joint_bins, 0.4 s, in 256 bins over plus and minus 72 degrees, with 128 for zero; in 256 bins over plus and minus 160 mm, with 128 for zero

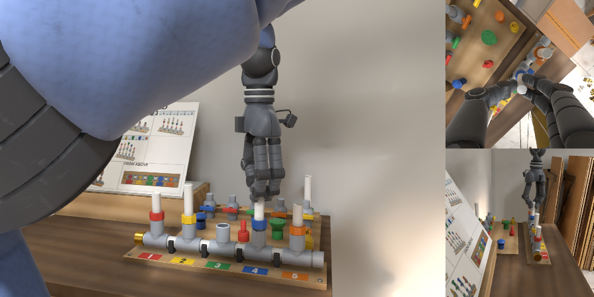R joints 134 38 -123 129 -66 24 -53, 592 -180 986, 0 0 -100, -65 -76 0, 5, tips 0 -15 176, 15 13 177, -15 13 177. Torso joints 568. Camera -35 -471 1168, 85 51 -14, 51 -86 -1

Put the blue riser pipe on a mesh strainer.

126 130 131 128 125 128 201 0 128 128 128 128 128 128 128 128 128 128
